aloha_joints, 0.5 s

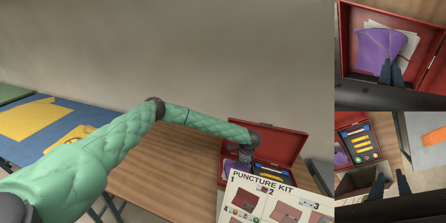R joints 112 83 -110 113 93 -91 -148, 627 -562 357, 0 0 -100, -4 -100 0, 26. L joints 79 7 -103 86 80 -75 -9, 711 -198 75, 0 0 -100, 100 -1 0, 3. Torso joints 799. Base. Camera 140 27 758, 77 29 -56, 35 -94 0
[1.380, 0.128, -1.793, 1.505, 1.392, -1.314, -0.157, 0.03, 1.957, 1.444, -1.912, 1.974, 1.626, -1.589, -2.577, 0.24, 0.799, 0.000, 0.000, 0.000]

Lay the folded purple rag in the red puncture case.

[1.339, 0.103, -1.797, 1.392, 1.377, -1.283, -0.235, 0.00, 1.957, 1.445, -1.912, 1.974, 1.626, -1.589, -2.576, 0.24, 0.798, 0.000, 0.000, 0.000]
